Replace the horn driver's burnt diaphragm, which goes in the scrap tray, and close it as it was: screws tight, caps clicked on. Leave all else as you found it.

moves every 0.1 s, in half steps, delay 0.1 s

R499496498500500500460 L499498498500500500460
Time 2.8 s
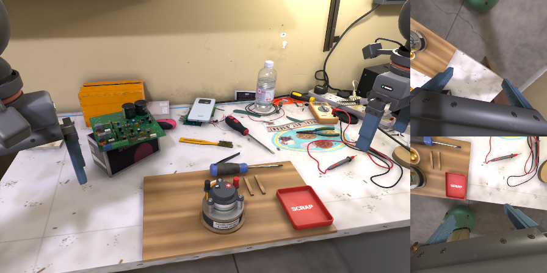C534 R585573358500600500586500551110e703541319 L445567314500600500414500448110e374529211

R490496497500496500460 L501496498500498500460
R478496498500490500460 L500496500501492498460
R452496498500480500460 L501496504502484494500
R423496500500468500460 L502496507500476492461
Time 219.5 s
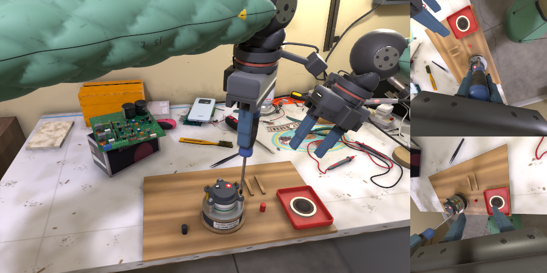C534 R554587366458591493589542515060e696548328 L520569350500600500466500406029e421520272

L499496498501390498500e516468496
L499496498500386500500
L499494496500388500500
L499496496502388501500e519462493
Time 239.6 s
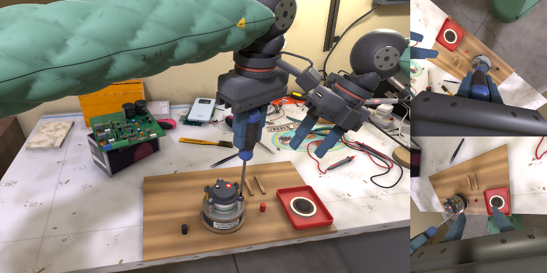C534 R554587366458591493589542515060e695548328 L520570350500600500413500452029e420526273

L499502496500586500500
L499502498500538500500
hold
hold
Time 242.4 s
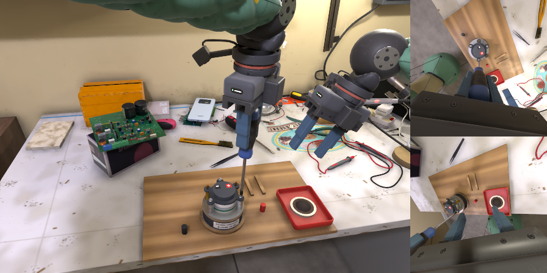C534 R554587366458591493589542515060e695548328 L520570350500600500544500590029e437483259

L501502496502402501500
L499502498500448500500
L499504498500500500500
L499504498500558500500
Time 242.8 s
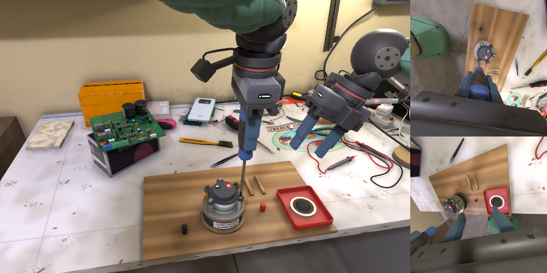C534 R555587366458591493589542515060e695548328 L520570350500600500490500599029e446473255

L499502498500598500500
L499502498500610500500
L499504498501610498500
L499504498501612498500
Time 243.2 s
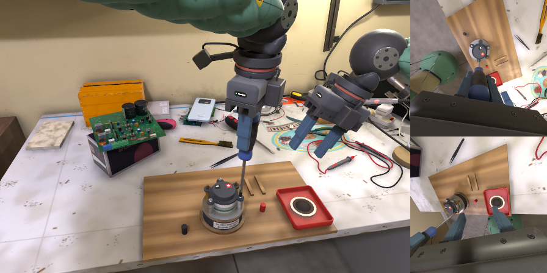C534 R554587366458591493589542515060e695548328 L520571350499600500556500583029e438482258

L499504498501614498500e469566533
L499504498499612498500
L501504498500612500500
L501504496500612500500
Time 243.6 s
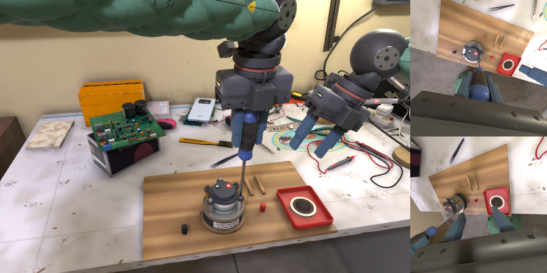C534 R554587366458591493589542515060e695548328 L520571350499600500599501514029e431494263

L499506498499614498500
L499506498499614498500e481564528
L499506498499614498500
L499506496501614498500
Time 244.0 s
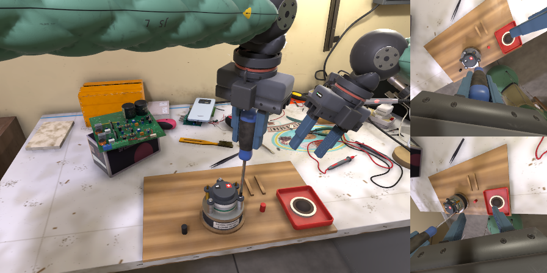C534 R554587366458591493589542515060e695548328 L520571350499600500577501437029e426505267

L499506498498616499500e491560524
L499506498498616499500
L499506498498598499500
L499506496501554498500
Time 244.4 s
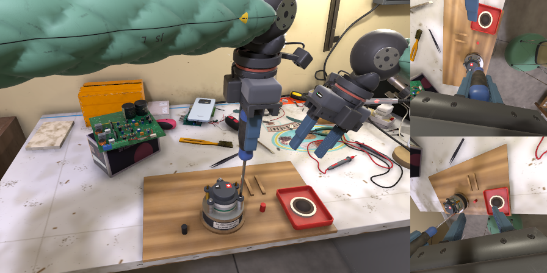C534 R554587366458591493589542515060e695548328 L520571350500600500507500400029e423514270

L499506496500522500500
hold
hold
L499504498498500499500
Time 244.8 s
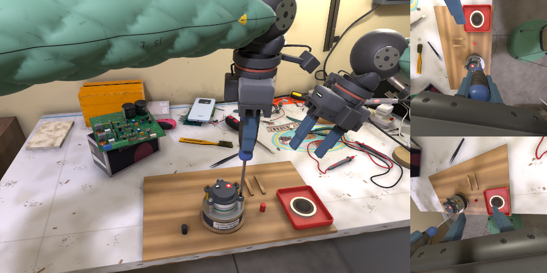C534 R554587366458591493589542515060e695548328 L520571350500600500493500400029e422517270

L499498498500494500500
L499494496
L499488496500496500500
L499478496500482500500
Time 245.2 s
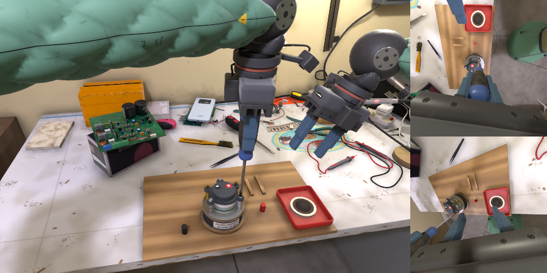C534 R554587366458591493589542515060e695548328 L520570350500600500496500400029e422517270

L499472498500460500500e513480500
L498476501500428500500e516468494
L495482503500402500500e519462493
L491488508502392501500e519464493
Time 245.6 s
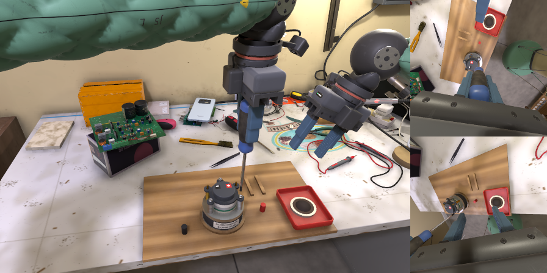C534 R554587366458591493589542515060e696548328 L520566351500600500537500407029e423511269

L486494512502390501500e518468495
L485498514501388498500e520468496
L486496512501388498500
L486496512500388500500
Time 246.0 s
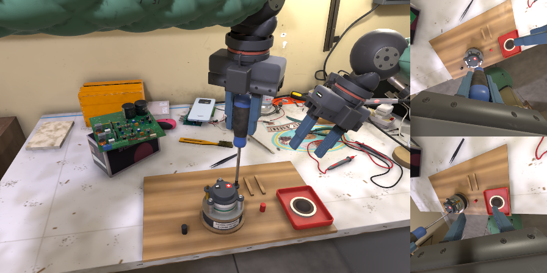C534 R554587366458591493589542515060e695548328 L517566354501600500594499465029e426501265

L486496512502388501500
L486496512502390501500e534464498
L486496512500390500500e538462497
L488494513500386500500
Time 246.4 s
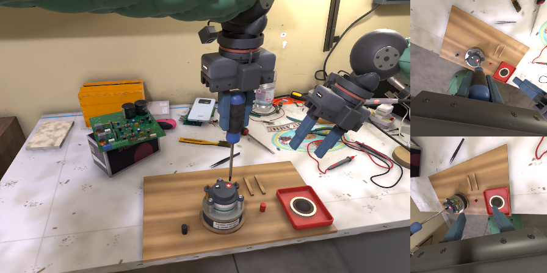C534 R554587366458591493589542515060e696548328 L514566357500600500588500547029e431492262

L488496513500388500500
L485496514500390500500
L486496512500394500500
L489500507500416500500e543476504
